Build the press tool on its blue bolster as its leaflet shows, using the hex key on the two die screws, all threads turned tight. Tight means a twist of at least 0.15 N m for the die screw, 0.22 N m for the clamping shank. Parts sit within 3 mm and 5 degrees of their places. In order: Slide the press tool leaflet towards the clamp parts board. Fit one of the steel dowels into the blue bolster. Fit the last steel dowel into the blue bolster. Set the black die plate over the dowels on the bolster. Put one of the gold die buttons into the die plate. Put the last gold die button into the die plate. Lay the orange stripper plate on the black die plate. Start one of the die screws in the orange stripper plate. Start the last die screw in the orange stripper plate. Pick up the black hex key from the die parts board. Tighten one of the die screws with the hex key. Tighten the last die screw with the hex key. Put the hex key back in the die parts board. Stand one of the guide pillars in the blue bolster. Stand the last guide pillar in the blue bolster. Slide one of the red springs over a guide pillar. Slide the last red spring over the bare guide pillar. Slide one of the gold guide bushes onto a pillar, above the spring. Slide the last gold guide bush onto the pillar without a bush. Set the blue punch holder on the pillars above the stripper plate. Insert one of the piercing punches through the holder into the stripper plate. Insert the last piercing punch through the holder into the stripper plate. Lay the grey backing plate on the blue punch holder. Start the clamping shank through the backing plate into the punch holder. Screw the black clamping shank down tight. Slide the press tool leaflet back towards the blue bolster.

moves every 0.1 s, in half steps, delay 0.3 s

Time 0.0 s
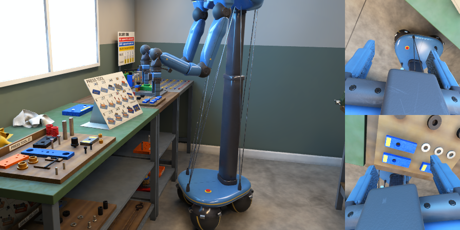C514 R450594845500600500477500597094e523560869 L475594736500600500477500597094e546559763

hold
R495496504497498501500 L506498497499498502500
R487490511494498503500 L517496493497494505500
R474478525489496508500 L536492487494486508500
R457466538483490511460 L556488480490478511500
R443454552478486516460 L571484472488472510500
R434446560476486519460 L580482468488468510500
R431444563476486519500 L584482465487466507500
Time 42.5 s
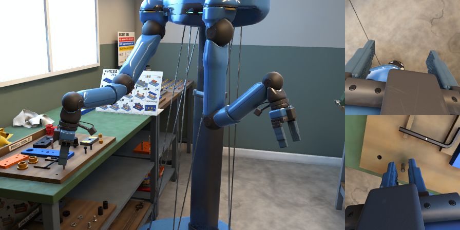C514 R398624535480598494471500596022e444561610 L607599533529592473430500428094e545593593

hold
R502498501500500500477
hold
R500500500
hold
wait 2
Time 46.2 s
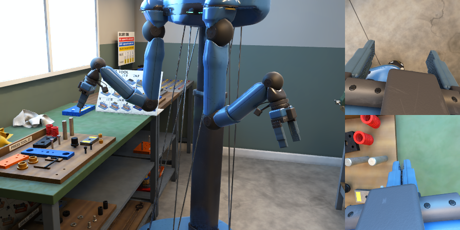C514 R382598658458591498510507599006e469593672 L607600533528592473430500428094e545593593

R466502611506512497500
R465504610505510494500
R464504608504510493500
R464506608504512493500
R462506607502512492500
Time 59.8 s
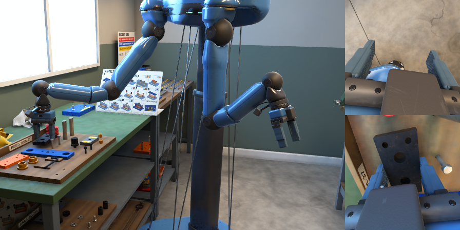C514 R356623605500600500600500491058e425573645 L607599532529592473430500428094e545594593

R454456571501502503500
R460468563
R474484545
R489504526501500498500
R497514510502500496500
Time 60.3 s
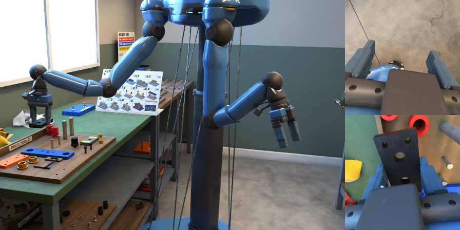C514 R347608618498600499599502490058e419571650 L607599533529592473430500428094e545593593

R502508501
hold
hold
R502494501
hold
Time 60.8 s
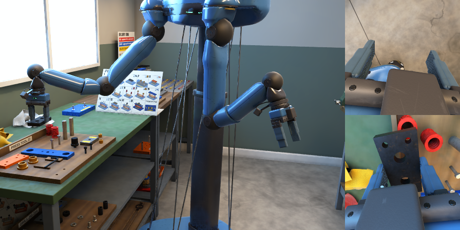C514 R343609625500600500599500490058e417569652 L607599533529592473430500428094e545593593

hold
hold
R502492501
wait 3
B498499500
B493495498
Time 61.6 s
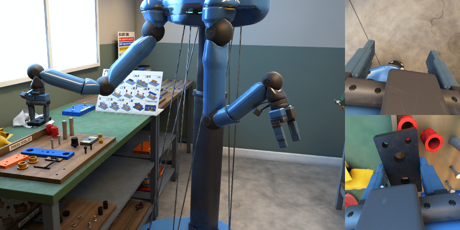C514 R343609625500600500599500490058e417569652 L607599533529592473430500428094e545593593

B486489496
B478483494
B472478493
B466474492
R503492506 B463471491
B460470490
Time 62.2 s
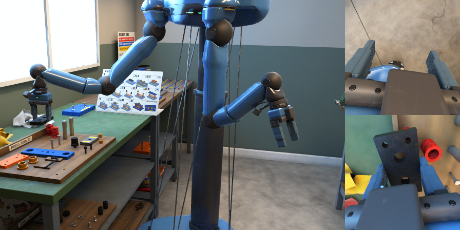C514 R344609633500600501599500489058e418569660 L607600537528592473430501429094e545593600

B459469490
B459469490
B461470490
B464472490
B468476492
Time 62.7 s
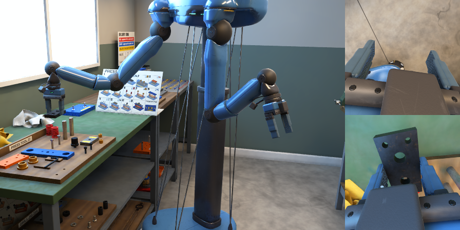C514 R350609666500600500599500485058e424569690 L609599561527592471427500431094e549593625

B473480493
B479484495
B486489496
B494495498
hold
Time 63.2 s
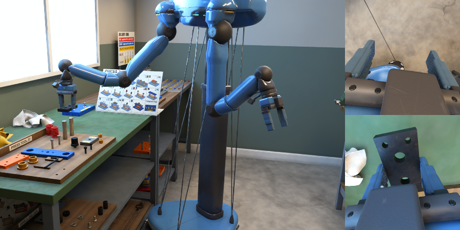C514 R356609696500600500598500482058e431570717 L611599583526592470425500434094e554593647

hold
hold
hold
hold
hold
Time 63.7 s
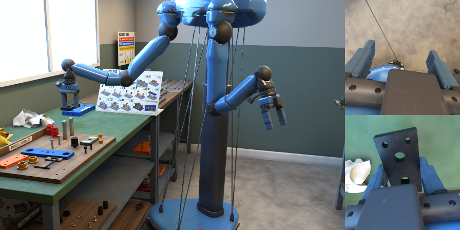C514 R357609701500600500598500481058e432570722 L611599586526592470424500434094e554593652

hold
hold
hold
R500494509
R500494525
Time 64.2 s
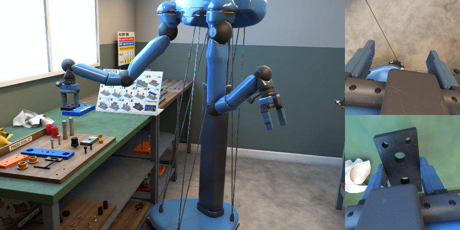C514 R357609702500600500598500481058e432569722 L612599586526592470424500435094e554593652

R497494548
R494494567500502500500
R492496584
R489498594
R489496598500502500500
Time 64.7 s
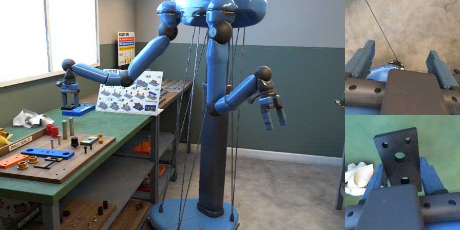C514 R356609707500600500598500481058e432570724 L611599586526592470424500434094e554593652

R488494600
R489494598
R491496599500502500500
R489496598
R488496600
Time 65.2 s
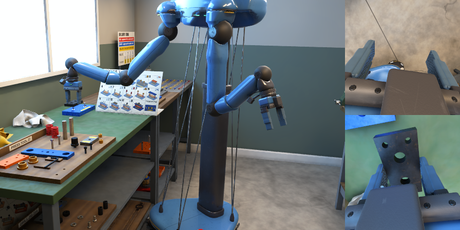C514 R353610732500600500598500480058e431570736 L611599586526592470424500434094e554593652

R489494598502502501500
R490496596
R490506583
R493516564500502500500
R497518537
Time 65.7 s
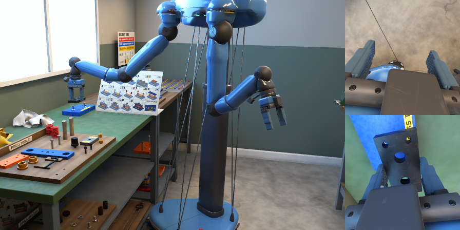C514 R350611760500600500598500478058e428567748 L611599586526592470424500434094e554593652

R499514515
hold
R502496496
hold
R503494499
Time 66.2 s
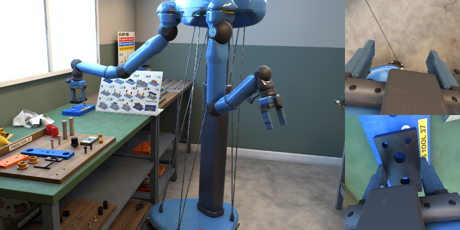C514 R348616775500600500597500477058e425562755 L611599586526592470424500434094e554593652

hold
R502498501
R500500500
R503502499
R503502499
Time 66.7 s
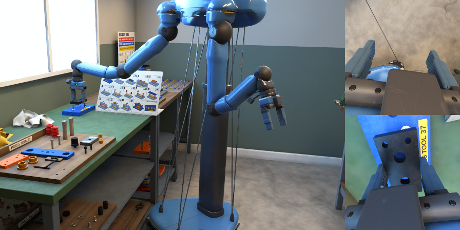C514 R348617775500600500597500477058e425563755 L611599586526592470424500434094e554593652

R503500499
R500496500
R500496500
R500496500
R503496499
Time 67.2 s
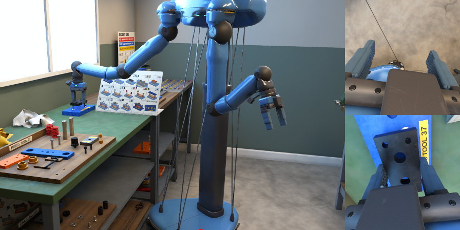C514 R348619775500600500597500477058e426563755 L611599586526592470424500434094e554593652

R503496499
hold
hold
hold
hold
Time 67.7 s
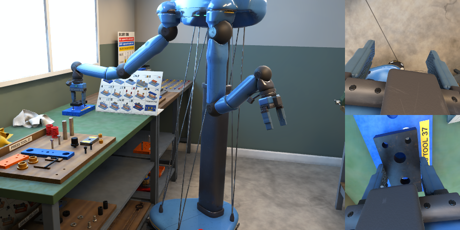C514 R348620775500600500597500477058e426563755 L611599586526592470424500434094e554593652

R501498498
R501504498
R502514501
R502518501
R503514499
R501508498
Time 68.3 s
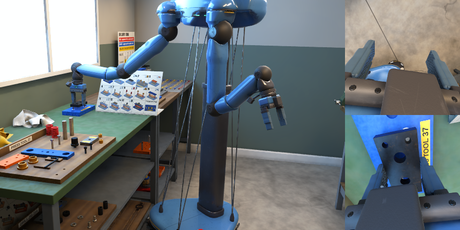C514 R348621775500600500597500477058e426563755 L611599586526592470424500434094e554593652

hold
R502500501502500501510
hold
hold
hold
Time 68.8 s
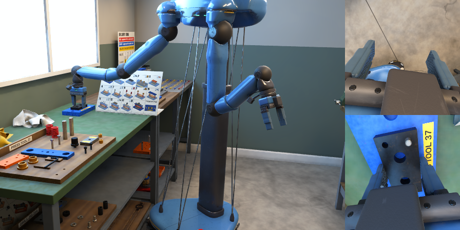C514 R348626775500600500597500477058e426563755 L611599586526592470424500434094e554593652

R501500498
hold
hold
hold
R502500501
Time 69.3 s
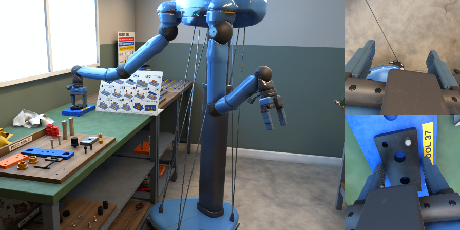C514 R348626775500600501597500477068e426563755 L612600586526592470424500434094e554593652

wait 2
R499500502
hold
R500500500
hold
R500498500
R500486500
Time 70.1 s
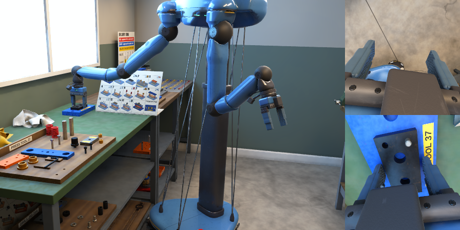C514 R348626775500600501597500477068e426563755 L612599586526592470424500434094e554593652

R501472498
R507452486
R514436469
R526442441501500503500
R537460416500500504500
R544480403501500507500
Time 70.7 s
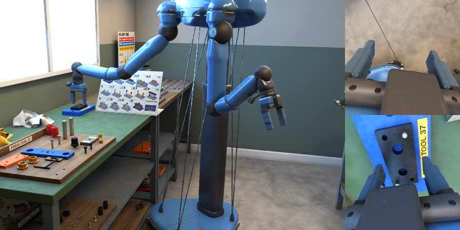C514 R349618773500600501597501477068e426564754 L612599586526592470424500434094e554593652

R544494399499500511500
R544500399499500511500
R544500399499500511464
R544502399497498510500
R544502399495498506500
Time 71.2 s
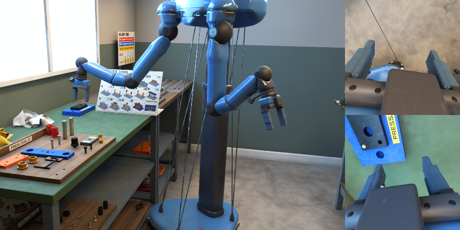C514 R359610749492600501597508477068e438576744 L612600586526592470424500434094e554593652

R544500399495500504500
R544500399495500504500
R544500399494500503500
R544500399493500501500
R546500400494500499500
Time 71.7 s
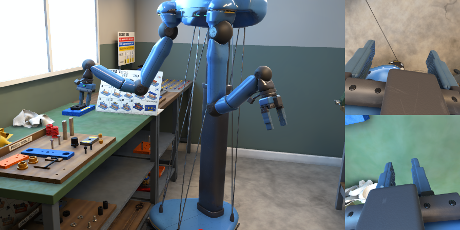C514 R371610721484599499596515477032e452584733 L612599586526592470424500434094e554593652

R546500400494498499500
R544500399
R546500400495500497500
R547500398
R546500400496500495500
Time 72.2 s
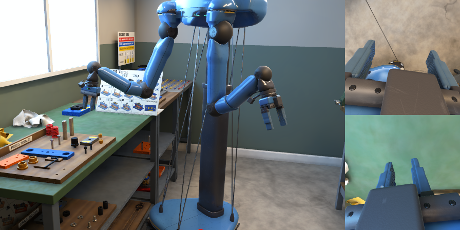C514 R384611693483598494596515477032e460587726 L612599586526592470424500434094e554593652

R546500400497500494500
R546500400497498494500
R548500401499498493500
R548500401502500492500
R548508403506500489500
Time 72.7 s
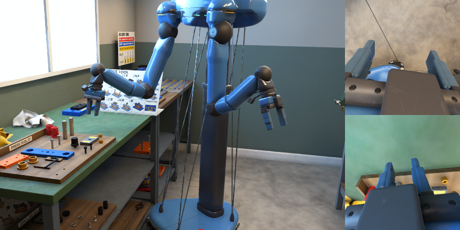C514 R397611665487599491597511477032e462586716 L612599586526592470424500434094e554593652

R547518407509500487500
R538532423511500488500
R530544443509500491500
R517542468505500496500
R507530488501500498500
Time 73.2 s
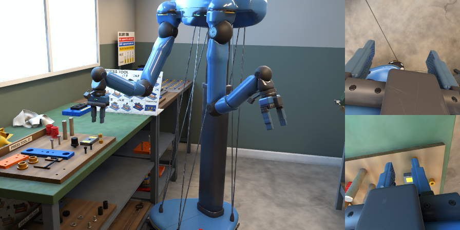C514 R409614638496600497597503477032e460579701 L612600586526592470424500434094e554593652

R501516498
hold
hold
hold
hold
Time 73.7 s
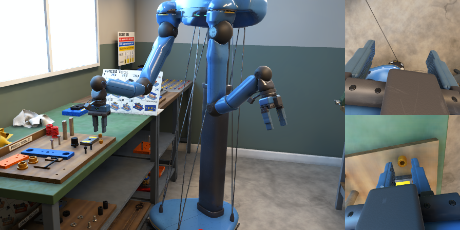C514 R413622632500600500597500477032e460576695 L612599586526592470424500434094e554593652

hold
hold
R498498499
hold
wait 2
R501504503
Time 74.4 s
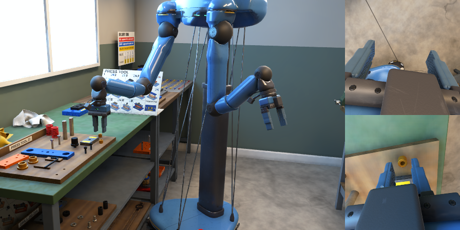C514 R412622632500600500597500477032e460576695 L612599586526592470424500434094e554593652

R501508503
R502514501
R502518501
R500516500
R500510500
R500504500
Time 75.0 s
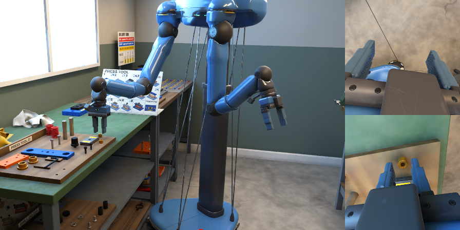C514 R413624632500600500597500477032e460576696 L612599586526592470424500434094e554593652

hold
hold
R500500500500498500468
hold
hold
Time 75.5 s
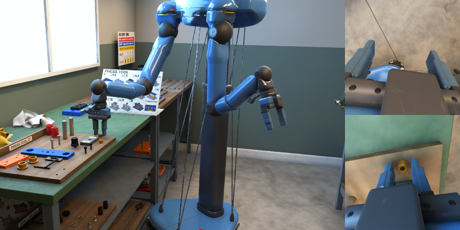C514 R413627632500600500597500477032e460577696 L612599586526592470424500434094e554593652

R500498500
hold
hold
hold
hold
R500488500
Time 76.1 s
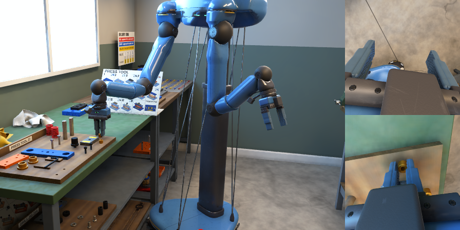C514 R413626632500600500598500478017e460577696 L612599586526592470424500434094e554593652

R498474504
R492458519497502501500
R482448538496504503500
R472452562495504506500
R462466582491504509500
R457480590491504509500
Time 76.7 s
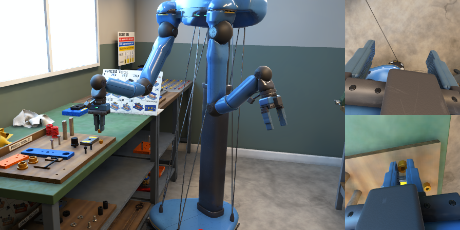C514 R411620635499600499597501477017e460577697 L612600586526592470424500434094e554593652

R457488595494504508500
R456494597497504510500
R457496595498504508500
R457496595499506506500
R457494595501506507500
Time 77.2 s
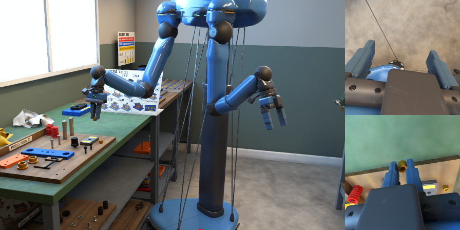C514 R400612658491599491596506473017e461584710 L612599586526592470424500434094e554593652

R458494598503506506500
R458494598504506505500
R459496596503504504500
R457494595503504504500
R459494596505506503500
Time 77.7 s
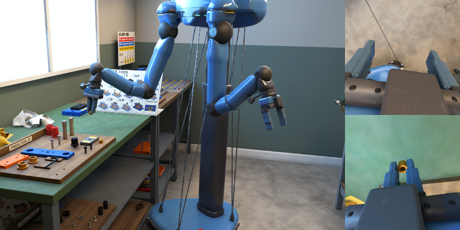C514 R389611685484598492594512468017e462587722 L612599586526592470424500434094e554593652

R458494598505506503500
R458494598504506500500
R459494596504506500500
R460496597505504498500
R460496597505504498500
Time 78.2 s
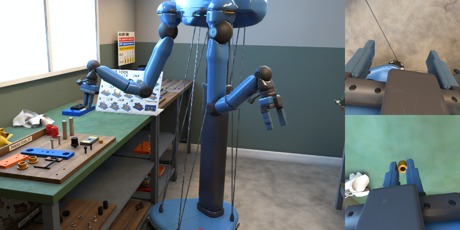C514 R377610712482598496592515464017e459587730 L612600586526592470424500434094e554593652

R460494597505506496500
R460494597503506495500
R460494597504504493500
R461494595502504492500
R461494595501506489500
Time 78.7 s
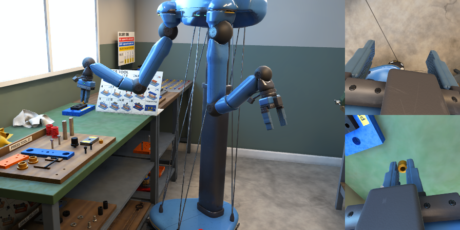C514 R366608739485599500591514460017e449583737 L612600586526592470424500434094e554593652

R463496596500506487500
R462504593499504488500
R463514591500504491500
R469528576501504494500
R477540556499504497500
